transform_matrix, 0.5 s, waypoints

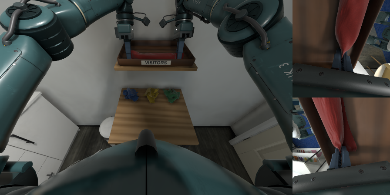R 560 -153 383, -37 -1 -93, 93 -1 -37, 5. L 558 81 383, -24 -1 -97, -97 0 24, 4. Base. Head 0 48. Camera 108 0 596, 67 0 -74, 0 -100 0
right matrix: 0.007 0.928 -0.373 0.560 1.000 -0.011 -0.007 -0.153 -0.011 -0.373 -0.928 0.383; gripper: 0.005
left matrix: 0.000 -0.970 -0.244 0.558 -1.000 0.002 -0.008 0.081 0.008 0.244 -0.970 0.383; gripper: 0.004
base: 0.000 0.000 0.000
head: 0.001 0.838

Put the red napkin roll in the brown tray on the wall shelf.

right matrix: 0.005 0.962 -0.274 0.559 1.000 -0.007 -0.008 -0.155 -0.009 -0.274 -0.962 0.383; gripper: 0.030
left matrix: 0.000 -0.974 -0.228 0.559 -1.000 0.002 -0.008 0.083 0.008 0.228 -0.974 0.384; gripper: 0.030
head: 0.003 0.836
